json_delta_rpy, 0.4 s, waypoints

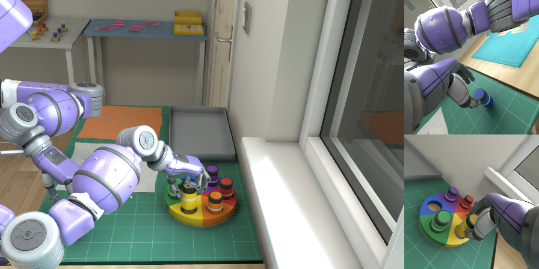R 679 -83 87, 15 3 -99, 97 21 15, 33, tips 15 23 124, 24 71 126, 6 71 125, -10 42 56. L 391 -129 100, 13 -8 -99, -84 53 -15, 47, tips 15 -15 124, 24 -77 125, 6 -78 125, -10 -40 66. Base. Camera 560 -882 722, 15 85 -50, 99 -15 5

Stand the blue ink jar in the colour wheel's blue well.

{"right": {"position": {"x": -0.1, "y": 0.2, "z": -6.5}, "grip": 0.19, "thumb": {"thumb_x": 1.9, "thumb_y": 17.2, "thumb_z": -4.7}, "index": {"index_x": -1.3, "index_y": -9.6, "index_z": -2.1}, "middle": {"middle_x": -0.1, "middle_y": -8.4, "middle_z": -2.9}, "ring": {"ring_x": 0.0, "ring_y": 0.0, "ring_z": -0.1}}, "left": {"position": {"x": 0.0, "y": 0.1, "z": -12.3}, "thumb": {"thumb_x": 0.0, "thumb_y": -0.9, "thumb_z": 0.0}, "index": {"index_x": 0.0, "index_y": 0.9, "index_z": 0.0}, "middle": {"middle_x": 0.0, "middle_y": 1.0, "middle_z": 0.0}, "ring": {"ring_x": 0.0, "ring_y": 0.0, "ring_z": 0.1}}}
